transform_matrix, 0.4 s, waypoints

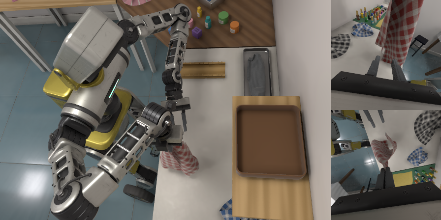R 340 -119 331, 2 -6 -100, 97 24 0, 2. L 304 20 151, 37 -79 -50, -91 -42 -1, 33. Base. Camera 592 -376 1222, -30 38 -88, 92 34 -17
right matrix: -0.243 0.970 0.015 0.340 0.968 0.243 -0.064 -0.119 -0.066 -0.001 -0.998 0.331; gripper: 0.002
left matrix: 0.205 -0.908 0.366 0.304 -0.454 -0.419 -0.786 0.020 0.867 -0.005 -0.498 0.151; gripper: 0.033
base: 0.000 0.000 0.000

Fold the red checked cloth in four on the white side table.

right matrix: -0.243 0.970 0.014 0.339 0.967 0.243 -0.073 -0.119 -0.074 -0.004 -0.997 0.331; gripper: 0.000
left matrix: 0.238 -0.796 0.557 0.310 -0.316 -0.605 -0.731 0.006 0.919 -0.002 -0.395 0.145
